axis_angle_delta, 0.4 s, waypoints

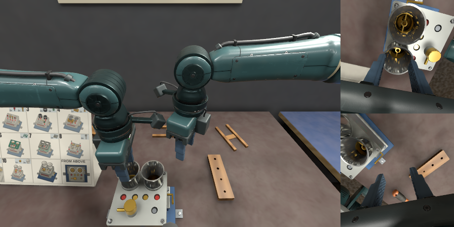R 376 -39 212, 0 1 -100, 87 -49 0, 46. L 337 106 185, 1 0 -100, -100 0 -1, 43. Base. Head 0 37. Camera 114 0 517, 80 0 -60, 0 -100 0

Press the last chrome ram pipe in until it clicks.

right position: 0.2 0.0 -0.1; rotation: -0.07 0.99 0.11 0.1
left position: 0.0 0.0 -2.4; rotation: -0.01 1.00 -0.05 0.4; gripper: 4.3
base: 0.0 0.0 0.0
